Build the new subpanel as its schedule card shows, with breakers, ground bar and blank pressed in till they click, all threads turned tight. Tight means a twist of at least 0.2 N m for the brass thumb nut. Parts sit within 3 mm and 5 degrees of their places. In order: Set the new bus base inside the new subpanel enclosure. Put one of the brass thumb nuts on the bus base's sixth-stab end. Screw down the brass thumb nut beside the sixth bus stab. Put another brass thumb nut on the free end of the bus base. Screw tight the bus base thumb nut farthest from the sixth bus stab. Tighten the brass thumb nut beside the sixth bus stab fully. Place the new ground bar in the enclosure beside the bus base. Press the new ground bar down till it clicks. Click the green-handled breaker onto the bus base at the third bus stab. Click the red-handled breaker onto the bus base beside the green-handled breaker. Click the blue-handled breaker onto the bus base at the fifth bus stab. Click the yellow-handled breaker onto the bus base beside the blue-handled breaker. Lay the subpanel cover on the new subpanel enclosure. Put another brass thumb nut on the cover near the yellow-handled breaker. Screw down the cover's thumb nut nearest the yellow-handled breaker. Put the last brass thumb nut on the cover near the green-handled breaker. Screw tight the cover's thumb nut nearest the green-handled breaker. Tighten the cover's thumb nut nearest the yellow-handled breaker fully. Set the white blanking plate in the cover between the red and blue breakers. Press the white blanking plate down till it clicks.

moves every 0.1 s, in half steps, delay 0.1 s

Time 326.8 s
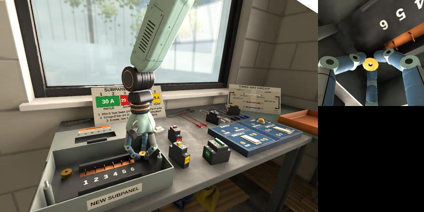C517 R491575355507600495420509559018t500483645i516504644m486510644e525444320

R498498502491470486500t500497500i503502500m498502500
R498500502493474486500t500501499i499500499m500500499
R500500502495484493500t500500499i501501499m499500499
R500500500t500495500i505504500m495502500
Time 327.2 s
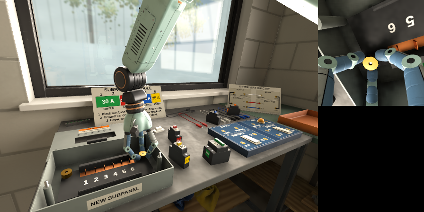C517 R491575356518598492411520541023t500480645i519506645m485512644e521447321

Rt500492501i507507502m491504502
Ri505507502m489504502
Rm488504503
R497498503i503505502m488505503
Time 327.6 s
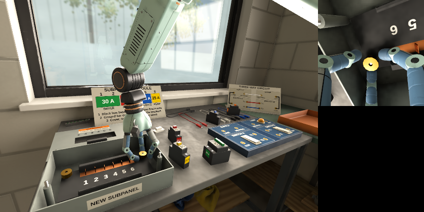C517 R491575355519598492410521538034t500473646i523510645m481512645e521447321

R497482503i503505502
R499462504m491505501
R500438502i501501500m496503500
R500426498m503499499
